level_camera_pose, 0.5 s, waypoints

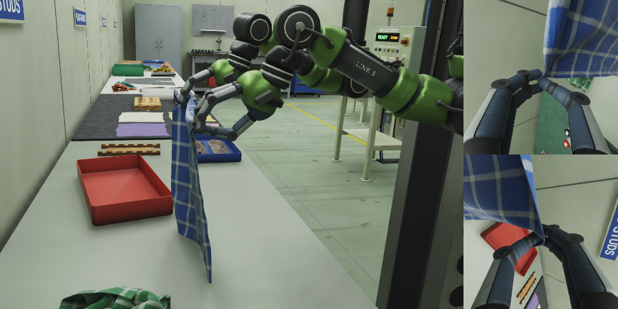R -106 160 981, -85 50 -17, -49 -87 -8, 0, tips 0 -7 146, 12 2 146, -12 3 148. L -46 161 707, -85 50 -14, 49 86 14, 0, tips 0 4 142, 12 -7 145, -12 -1 143. Base. Camera 1316, 1 29 96, 100 -4 0
R473540495415550483451413492000t500500500i500500500m500500500 L488540427415550486549586514000t500500500i500500500m500500500 B500500500

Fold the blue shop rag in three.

R473540495415550482451413491000t500523487i500483491m500480489 L488540427415551486549586513000t500487493i500514494m500509495 B501499500
